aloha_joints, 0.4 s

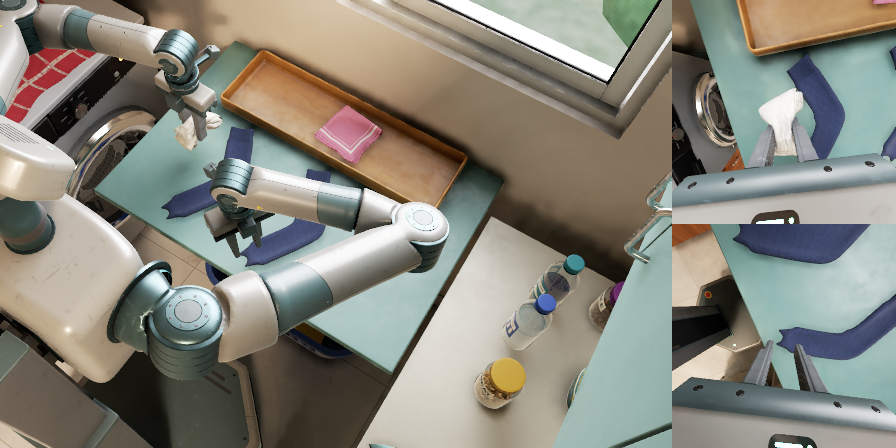R joints 75 31 -93 142 -107 95 -131, 359 -111 929, 1 -2 -100, 88 -48 2, 39. L joints 74 37 -81 116 78 -95 75, 529 151 947, 0 0 -100, -4 -100 0, 27. Torso joints 761. Base. Camera -98 -544 2205, 42 21 -88, 53 -85 5
[1.296, 0.645, -1.408, 2.025, 1.363, -1.660, 1.317, 0.21, 1.316, 0.545, -1.621, 2.479, -1.859, 1.650, -2.281, 0.30, 0.761, 0.000, 0.000, 0.000]

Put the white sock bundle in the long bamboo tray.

[1.328, 0.540, -1.395, 1.720, 1.325, -1.628, 1.141, 0.21, 1.316, 0.545, -1.621, 2.480, -1.860, 1.650, -2.281, 0.30, 0.761, 0.000, 0.000, 0.000]
